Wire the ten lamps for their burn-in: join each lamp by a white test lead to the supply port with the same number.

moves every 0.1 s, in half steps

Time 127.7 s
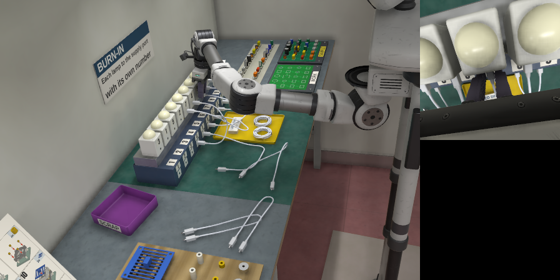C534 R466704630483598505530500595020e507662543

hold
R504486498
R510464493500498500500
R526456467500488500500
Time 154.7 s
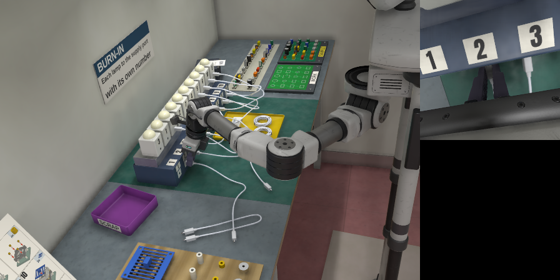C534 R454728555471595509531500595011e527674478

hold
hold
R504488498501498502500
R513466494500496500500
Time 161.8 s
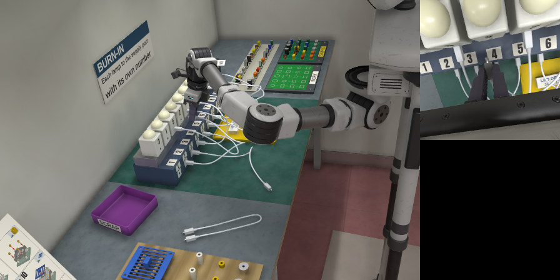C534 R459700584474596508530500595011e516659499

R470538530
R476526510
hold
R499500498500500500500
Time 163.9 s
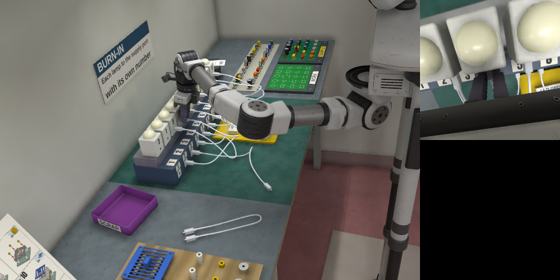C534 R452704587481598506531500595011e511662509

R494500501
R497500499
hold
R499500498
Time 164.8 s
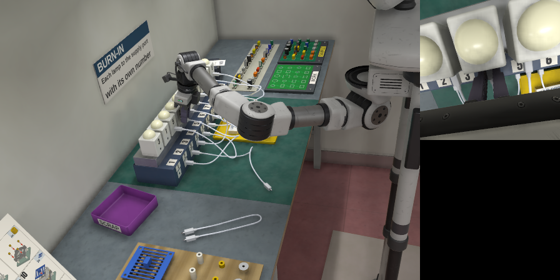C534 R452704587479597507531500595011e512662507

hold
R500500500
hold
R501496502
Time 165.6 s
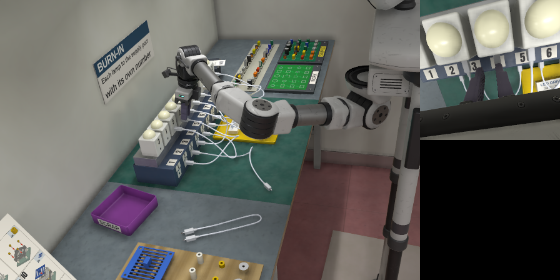C534 R454697580479598506527500596020e514659504

R515496390498484492500
R514504384499484494500
R510514379500482496500
R505524377498480496500
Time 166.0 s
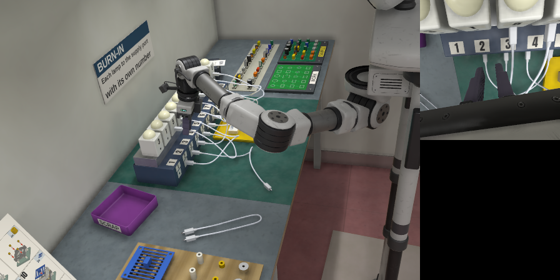C534 R456699556482598503515499599020e522659488

R501532375499482498500
R499536376499482498500e550530433
R498538377500482500500
R496538377500482500500
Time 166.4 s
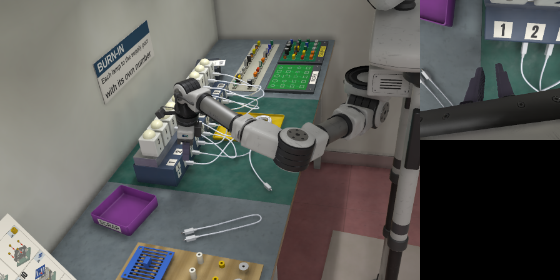C534 R456706530482598501502500600020e532665474

R498538377500482500500
R497538375500482500500
R498538377500482500500
R498538377499482498500
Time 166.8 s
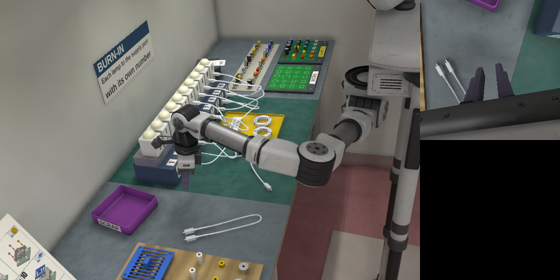C534 R455714505483598499489499599020e543669464

R497536379498482501500
R497536384498482501500
R498528405498486501500
R499520429500490500500
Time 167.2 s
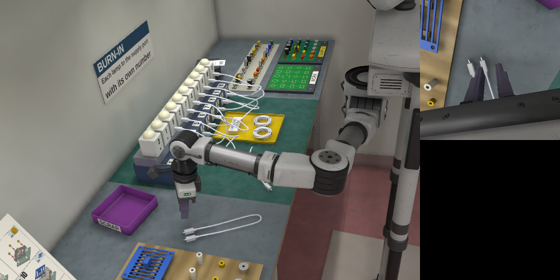C534 R454721483483598496478500598020e550673459

R499512462500494500500
hold
hold
hold
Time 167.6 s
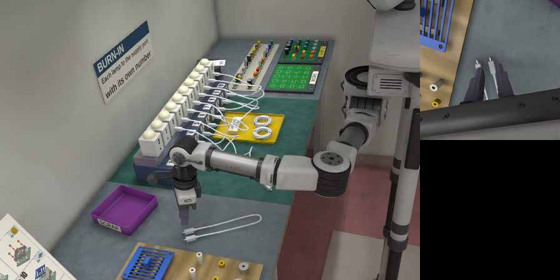C534 R454722480483598496476500597020e551674459

hold
hold
hold
R501500502
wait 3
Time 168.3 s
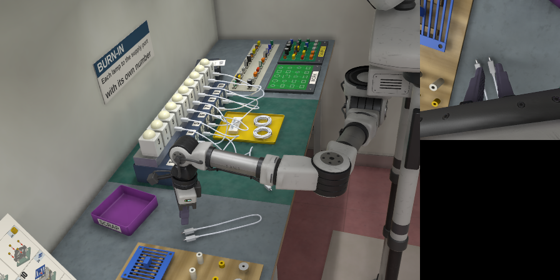C534 R454722480483598496476500597020e551674459

R505520502
R510540502
R512550501
R509544500
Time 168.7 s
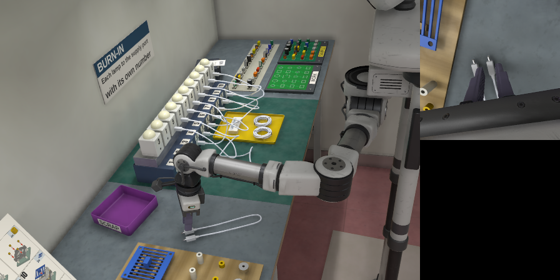C534 R456729480483598496476500597020e552677458

R505536502
R501528502500500500480
R500518500
Re498510501
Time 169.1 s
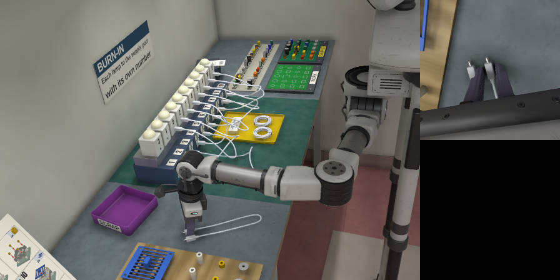C534 R456734480483598496476500597020e553680457

hold
hold
hold
R499496503
R496472506500502500500
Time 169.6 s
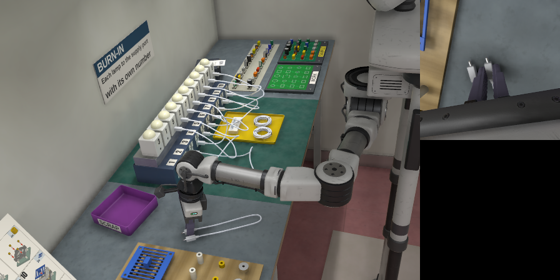C534 R456734480483598496476500597011e553680457

R492444515500506500500
R491430540500512500500
R494432570500518500500
R495440598500524500500
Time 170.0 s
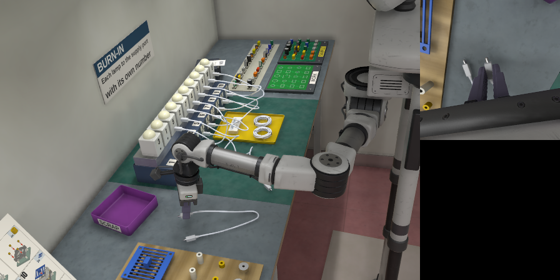C534 R455720491483598498486500599011e548672461

R497446617500528500500
R498450623500528500500
R499452625500528500500
R497458626500528500500
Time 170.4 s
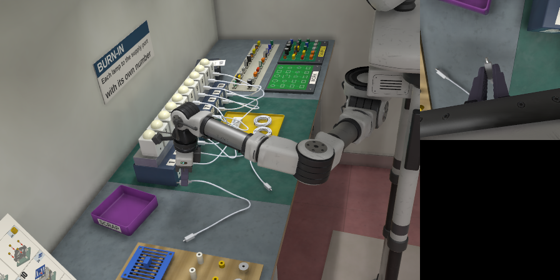C534 R455711513482598500503500600011e541668466

R494464628502526499500
R492474624502524499500e439490557
R488480622500522500500
R485488619500522500500
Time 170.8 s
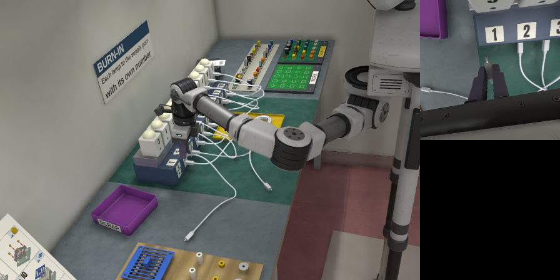C534 R453705539483599504521500598011e529665477

R480492610500520500500
R469496582500512500500
R460498551
R471500523
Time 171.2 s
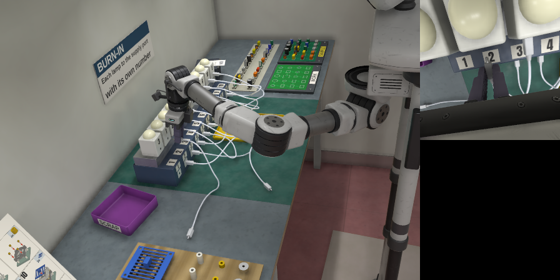C534 R448704556484599505530500595011e519663491

R487502506501500502500
R499500498
hold
hold
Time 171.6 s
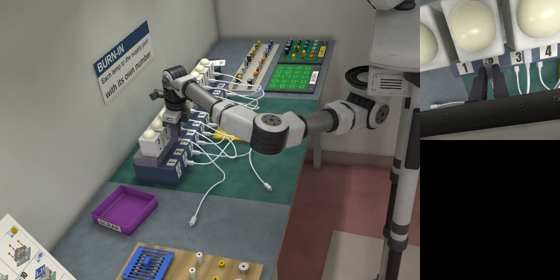C534 R446704557483598505530500595011e519663492

hold
R496500502
R493502504
R491502504
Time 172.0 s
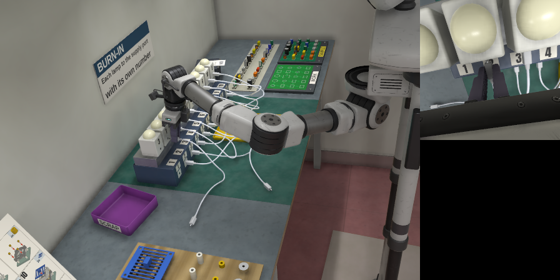C534 R445704558484599505530500595011e518663493

R490500503
R488498503
R485500505
R481500507
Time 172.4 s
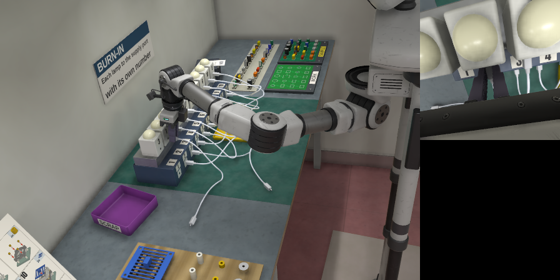C534 R444704558484599505530500595011e517663495

R480500505
R478502506
R482502504
hold
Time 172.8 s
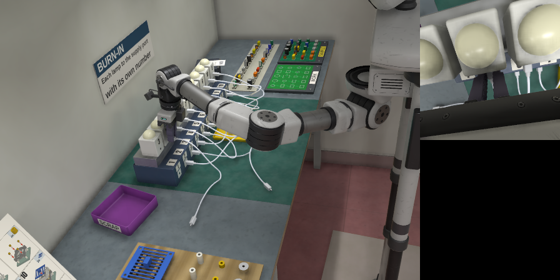C534 R443704559486599505531500595011e516663497

hold
R488502503
R494502501
R498502501
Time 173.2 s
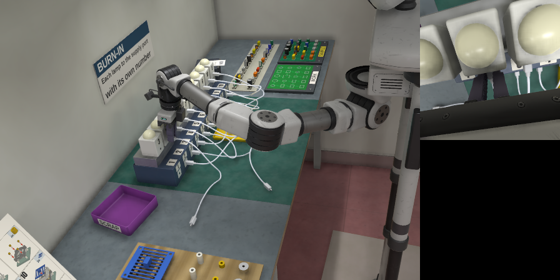C534 R443704559485599505531500595011e516663496

hold
R498500501
hold
hold
R500500500500500500510
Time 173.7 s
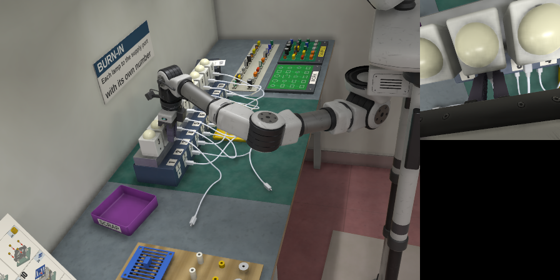C534 R443704559484599505530500595011e517663495

R500500500500500500509
hold
hold
hold
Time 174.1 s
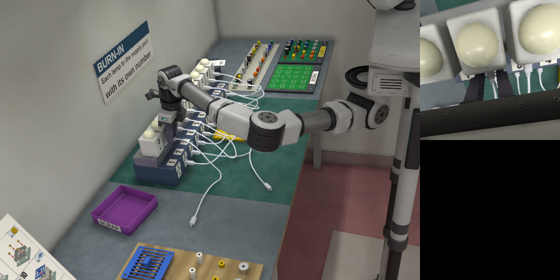C534 R443704559484599505530500595020e517663495

hold
R503488496500498500500
R510466488500494500500
R520462464500480500500
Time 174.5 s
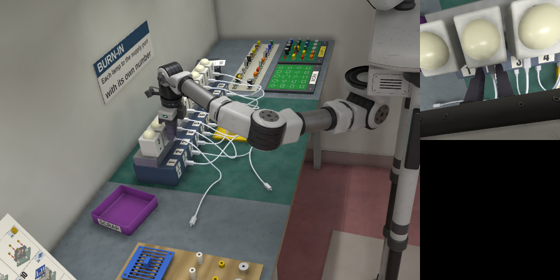C534 R444700557484599505527500596020e518662495

R530482430500458500500
R531508405501440502500
R528522397501432502500
R524532399499432503500
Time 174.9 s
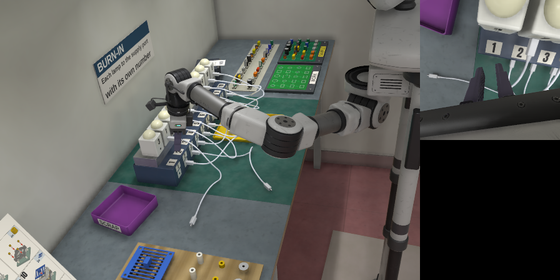C534 R450701538482598498485500599020e526660482

R522540400499432503500e542512448
R520542399497432504500e542520450
R517542398497432504500e538514459
R518544400497432504500e536510465
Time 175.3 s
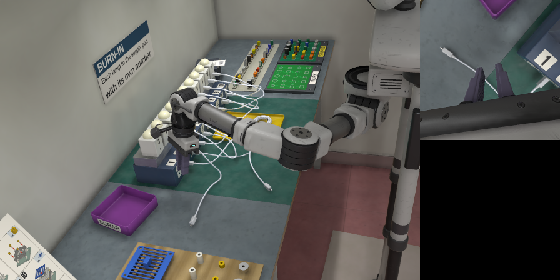C534 R453710517483598488441500581020e535663472

R518542400497432504500e535512467
R518542400496434502500
R517542403496434502500
R515538412495440503500
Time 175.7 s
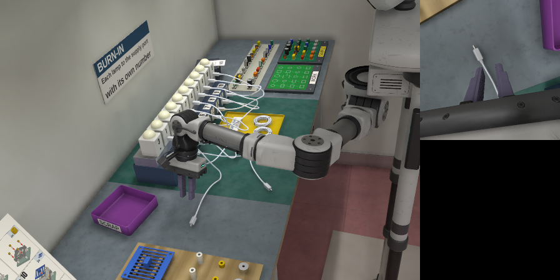C534 R457719497489597478410500544020e541665466

R513530431496452502500
R508518456498470501500
R504508480
hold
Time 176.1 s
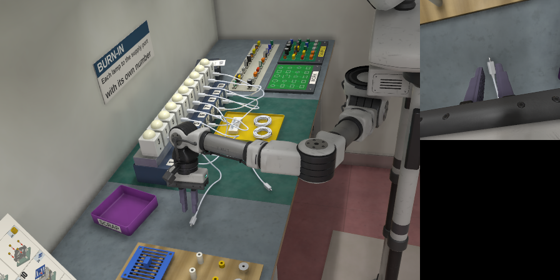C534 R458722489493597476404500527020e544667464

hold
R501512506
R503524512
R503528510
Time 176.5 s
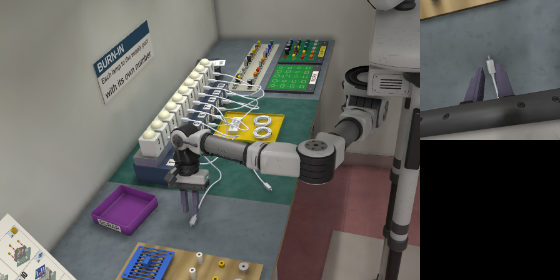C534 R459725491493597476404500528020e543668464

R502522504
R500514500
hold
hold
hold
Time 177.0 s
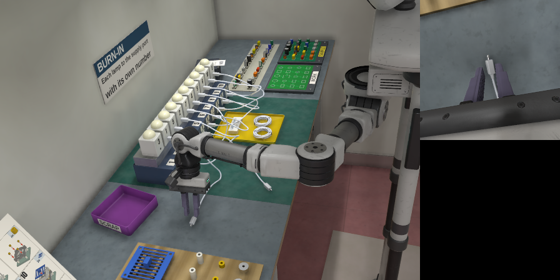C534 R459727491493597476404500528020e543669464

R500514500
R500528500
R500534500
R500528500
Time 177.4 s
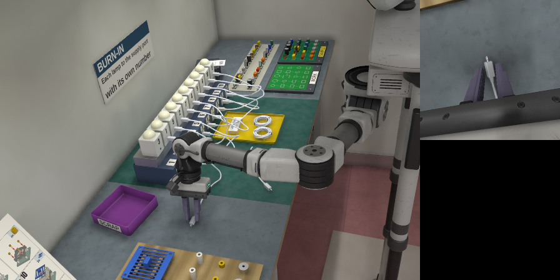C534 R459732491493597476404500528020e543671464

R500516500
R500506500
hold
R500500500500500500480
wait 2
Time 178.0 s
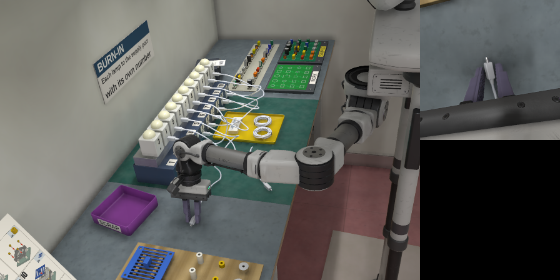C534 R459734491493597476404500528020e543672464

hold
hold
hold
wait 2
R498474505500512500500
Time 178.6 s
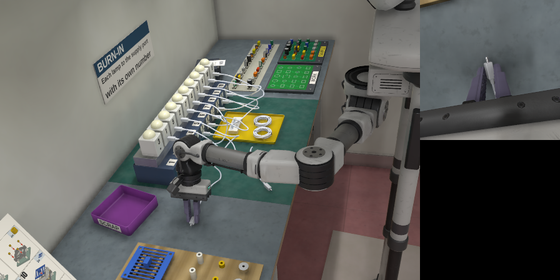C534 R459734491493597476404500528014e543672464

R494450516500524500500
R491446536500540500500
R489464554500552500500e494492505
R486480567500560500500
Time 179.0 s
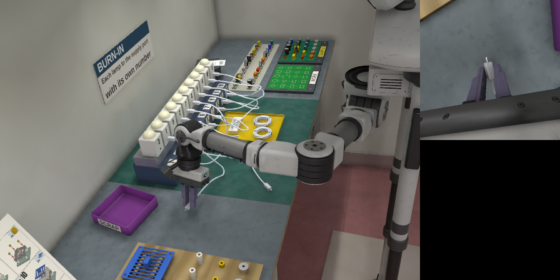C534 R457724499486597479417500556014e543668464

R486488571500562500500
R489492572500564500500
R490498571500564500500
R494502570500564500500
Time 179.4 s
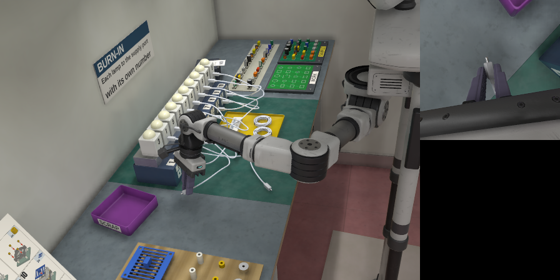C534 R455723514478597487450500587014e540668466

R499506567500562500500
R503508565501562502500
R505510564501564502500
R508512563501564502500
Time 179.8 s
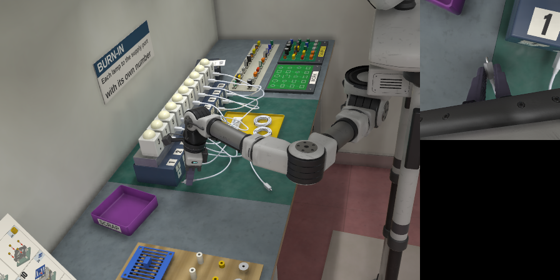C534 R455725527473596498494500600014e538670468

R508512563501562502500
R501514557501554502500
R494514547500544500500
R493510528500526500500
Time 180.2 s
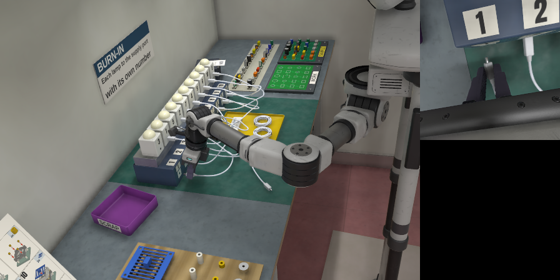C534 R455727538474596508529500596014e535673470

R498504510
hold
hold
hold
hold
